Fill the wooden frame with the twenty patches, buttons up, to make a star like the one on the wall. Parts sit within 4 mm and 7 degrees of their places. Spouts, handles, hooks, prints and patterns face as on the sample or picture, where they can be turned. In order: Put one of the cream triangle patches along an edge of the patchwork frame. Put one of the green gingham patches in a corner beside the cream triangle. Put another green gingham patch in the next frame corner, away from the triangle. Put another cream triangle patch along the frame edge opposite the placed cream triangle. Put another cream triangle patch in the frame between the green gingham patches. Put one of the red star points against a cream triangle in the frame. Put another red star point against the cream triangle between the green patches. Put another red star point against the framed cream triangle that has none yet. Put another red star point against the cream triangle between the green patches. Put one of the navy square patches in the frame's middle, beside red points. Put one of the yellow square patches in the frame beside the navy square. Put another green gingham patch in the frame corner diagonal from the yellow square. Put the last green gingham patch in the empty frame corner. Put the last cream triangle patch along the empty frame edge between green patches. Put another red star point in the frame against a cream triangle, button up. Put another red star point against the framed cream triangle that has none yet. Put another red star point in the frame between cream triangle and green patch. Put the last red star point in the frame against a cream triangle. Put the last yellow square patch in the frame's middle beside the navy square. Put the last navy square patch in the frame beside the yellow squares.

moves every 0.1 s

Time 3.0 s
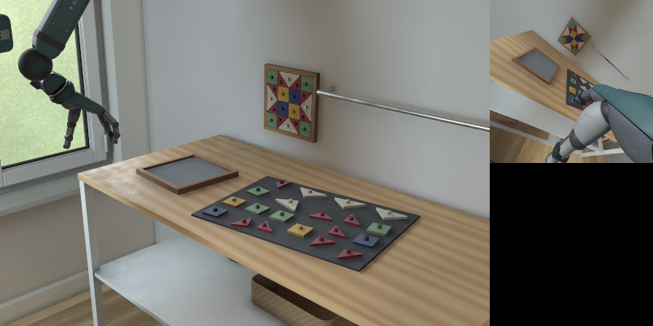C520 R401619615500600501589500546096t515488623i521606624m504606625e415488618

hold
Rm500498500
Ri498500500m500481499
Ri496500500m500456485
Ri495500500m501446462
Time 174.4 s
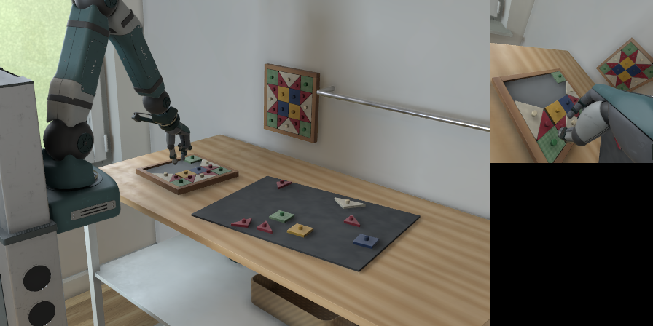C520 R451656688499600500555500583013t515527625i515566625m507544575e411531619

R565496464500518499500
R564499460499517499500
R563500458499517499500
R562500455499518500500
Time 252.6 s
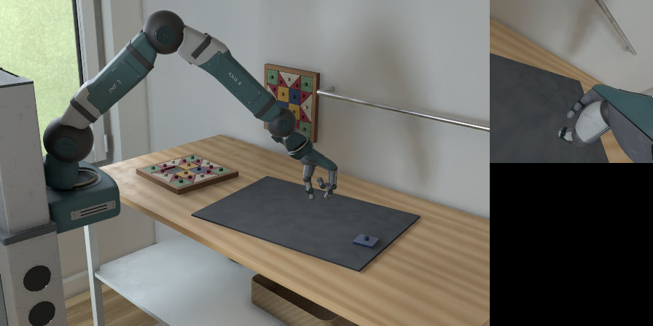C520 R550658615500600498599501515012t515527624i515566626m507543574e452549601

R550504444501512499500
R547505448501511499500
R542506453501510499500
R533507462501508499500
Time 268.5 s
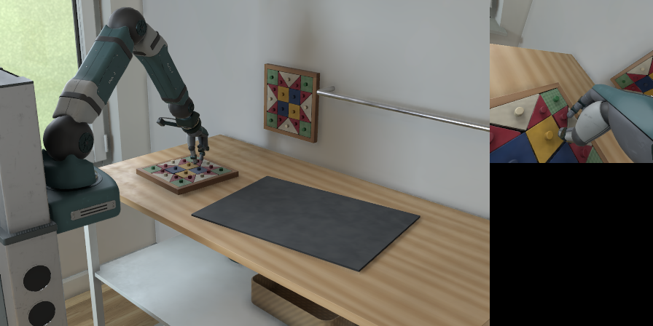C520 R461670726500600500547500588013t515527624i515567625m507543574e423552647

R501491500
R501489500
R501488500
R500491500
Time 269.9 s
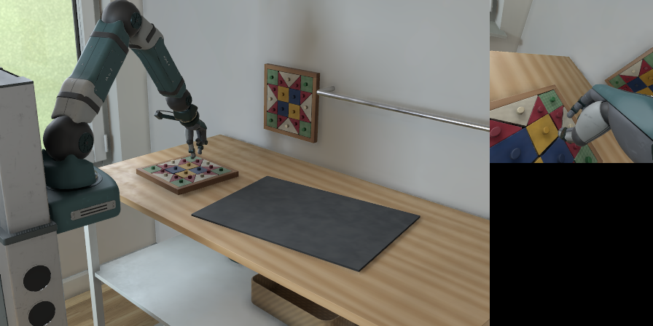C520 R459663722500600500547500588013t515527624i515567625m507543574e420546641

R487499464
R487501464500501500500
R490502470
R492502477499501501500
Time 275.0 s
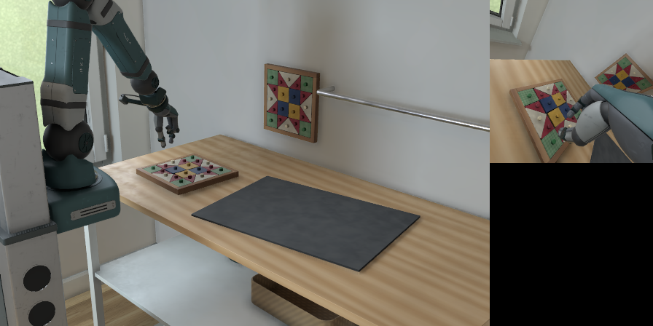C520 R440642687500600500547500588013t515527624i515567625m507543574e400526605

hold
hold
hold
hold
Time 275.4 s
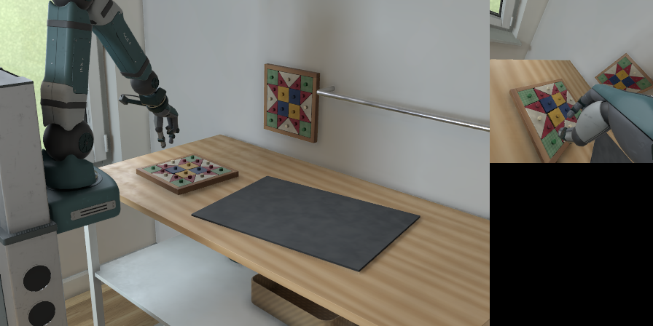C520 R440642687500600500547500588013t515527624i515567625m507543574e400526605

hold
hold
hold
hold
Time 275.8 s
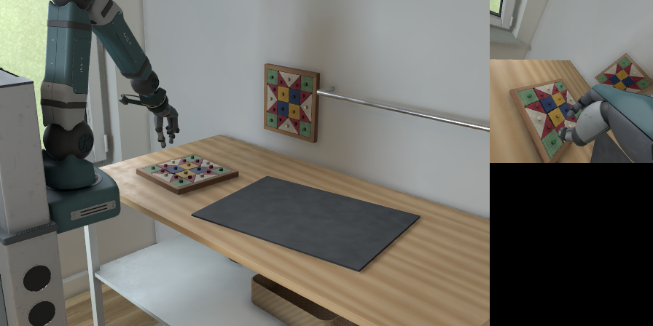C520 R440642687500600500547500588013t515527624i515567625m507543574e400526605

done
